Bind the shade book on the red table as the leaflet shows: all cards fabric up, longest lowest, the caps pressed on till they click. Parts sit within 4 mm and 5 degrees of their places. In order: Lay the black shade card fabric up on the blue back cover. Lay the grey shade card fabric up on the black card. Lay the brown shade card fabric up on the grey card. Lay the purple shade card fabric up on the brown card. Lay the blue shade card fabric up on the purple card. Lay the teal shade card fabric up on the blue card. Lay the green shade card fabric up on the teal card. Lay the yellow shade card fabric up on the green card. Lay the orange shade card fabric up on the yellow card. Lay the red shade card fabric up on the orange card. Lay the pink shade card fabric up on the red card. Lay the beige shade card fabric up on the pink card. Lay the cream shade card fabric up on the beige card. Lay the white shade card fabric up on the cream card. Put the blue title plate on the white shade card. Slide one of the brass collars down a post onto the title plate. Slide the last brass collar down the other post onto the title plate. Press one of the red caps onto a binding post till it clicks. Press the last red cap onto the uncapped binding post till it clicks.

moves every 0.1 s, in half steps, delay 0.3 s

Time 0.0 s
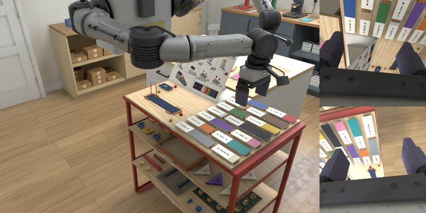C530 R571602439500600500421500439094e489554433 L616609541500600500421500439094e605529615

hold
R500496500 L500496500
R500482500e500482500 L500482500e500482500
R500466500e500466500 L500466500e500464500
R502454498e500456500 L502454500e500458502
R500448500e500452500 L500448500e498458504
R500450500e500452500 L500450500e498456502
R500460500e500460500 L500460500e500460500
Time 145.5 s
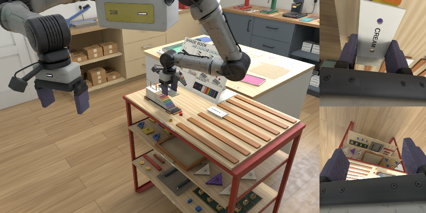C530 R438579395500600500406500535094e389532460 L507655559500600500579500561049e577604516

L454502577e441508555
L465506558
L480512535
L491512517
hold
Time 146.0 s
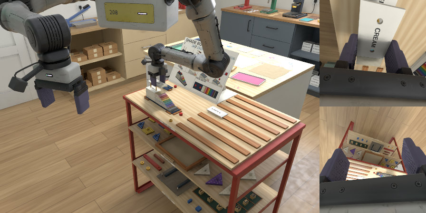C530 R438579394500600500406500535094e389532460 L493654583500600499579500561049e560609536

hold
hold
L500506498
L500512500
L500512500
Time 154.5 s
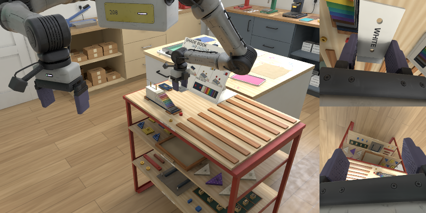C530 R438579394500600500406500535094e389532460 L518655573500600500580500560049e580601524

L420502543
L430508536
L453514523
L477516511
L492510504
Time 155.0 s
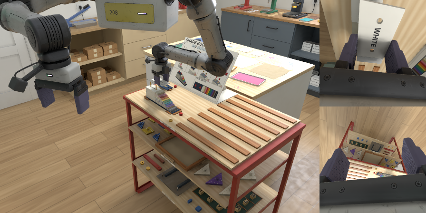C530 R438579395500600500406500535094e389532460 L497653584500600500580500560049e563607536

hold
L500500500
hold
hold
hold
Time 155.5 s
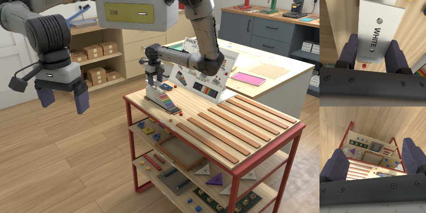C530 R438579394500600500406500535094e389532460 L490656588500600500580500560049e556608540

L500506498
L498510498
L498510498
L500510500
L500512500
L500516500
L500526500
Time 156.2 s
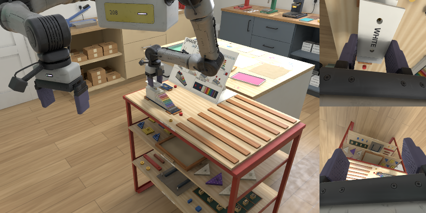C530 R438579394500600500406500535094e389532460 L490658588500600500580500560049e556609540

L500532500
L500524500
L500512500
hold
hold
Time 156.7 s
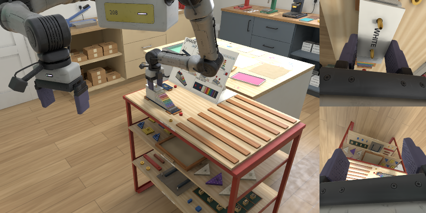C530 R438579394500600500406500535094e389532460 L490664588500600500580500560049e555609539

L500500500500500500518
Le498502494
hold
hold
hold
hold
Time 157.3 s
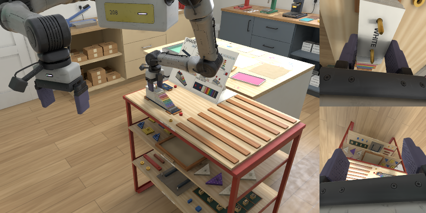C530 R438579394500600500406500535094e389532460 L490665588500600500580500560049e555610539

L500498500
L500490500
L502478504
L507458514
L512446527
